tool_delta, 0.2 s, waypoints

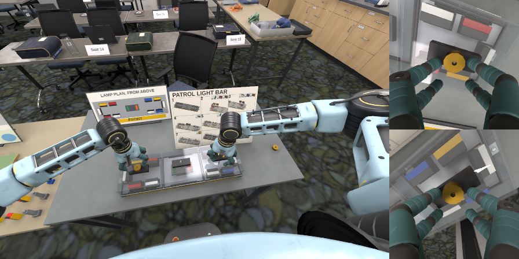R 112 567 279, 0 100 0, 92 0 -40, 36, tips 18 -26 131, 19 26 131, -19 26 131, -19 -26 131. L -246 566 255, 0 100 0, -90 0 -44, 36, tips 19 26 131, 19 -26 131, -19 -26 131, -19 26 131. Base. Camera 1531, 0 79 61, 100 0 0

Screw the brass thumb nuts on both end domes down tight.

R500500499500500501479t500511500i500488500m500488500r500511500 L500500500500500500478t500487500i500511500m500511500r500488500 B500500500
